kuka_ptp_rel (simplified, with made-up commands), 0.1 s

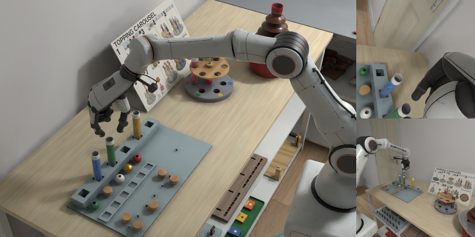R joints -3 33 73 15 56 -69, 775 137 187, -1 0 -100, 75 67 -1, 20, tips 21 37 177, 22 96 178, 9 62 105, -14 58 94, -31 56 85. Torso joints 420. Base. Camera 115 1178 1290, 29 -70 -66, -92 -39 0

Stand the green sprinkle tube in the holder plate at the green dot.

PTP_REL {A1 -0.11, A2 0.84, A3 -0.16, A4 0.48, A5 -0.75, A6 -0.10}
GRIP(20.7)
